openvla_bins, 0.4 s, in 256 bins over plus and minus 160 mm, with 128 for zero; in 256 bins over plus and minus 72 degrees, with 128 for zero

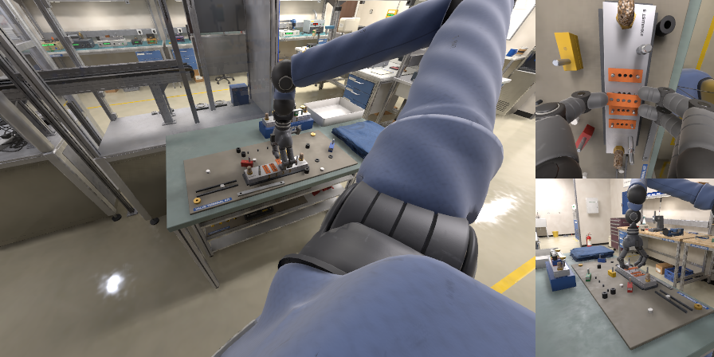R 58 -73 827, 0 71 70, 37 65 -67, 45, tips 0 -37 160, 15 29 159, -15 32 160. Base. Head -48 44. Camera 586, 0 -72 -70

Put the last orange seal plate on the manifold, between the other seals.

130 129 130 128 125 125 50 128 128 128 128 128 128 128 128 128 128 128 128 128 128
